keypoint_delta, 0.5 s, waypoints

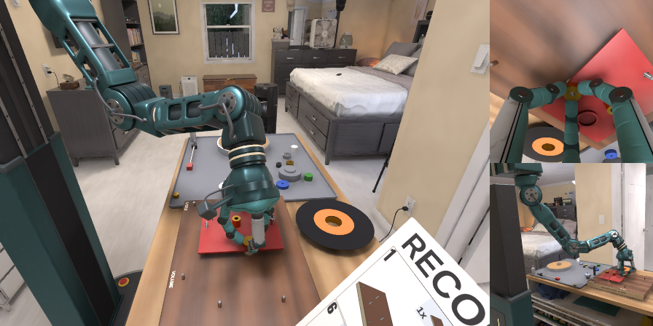R 7 353 356, 0 100 0, -27 0 96, 18, tips 0 -16 151, 16 9 151, -15 8 151. Base. Camera 423, 0 47 88, 100 1 0

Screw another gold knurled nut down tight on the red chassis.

R500499500477501493520500510t500530480i462478467m536479469 B500500500
